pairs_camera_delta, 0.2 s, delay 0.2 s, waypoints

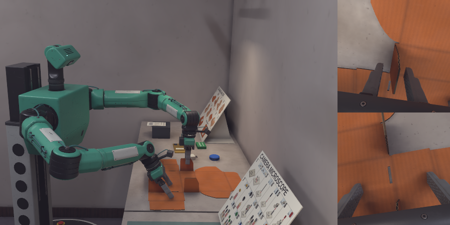R 5 327 1645, 53 81 24, 4 26 -97, 110. L 90 230 1856, -5 97 24, 4 25 -97, 36. Base. Camera 757, 2 -97 -26

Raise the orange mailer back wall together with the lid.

R: position x=+0 y=+20 z=+4 rotation rx=-0.2 ry=-0.1 rz=+0.4 grip=+1 | L: position x=+1 y=+1 z=-1 rotation rx=+0.1 ry=+0.0 rz=+0.0 grip=-36 | base forward=+0 left=+0 turn_left=+0.0
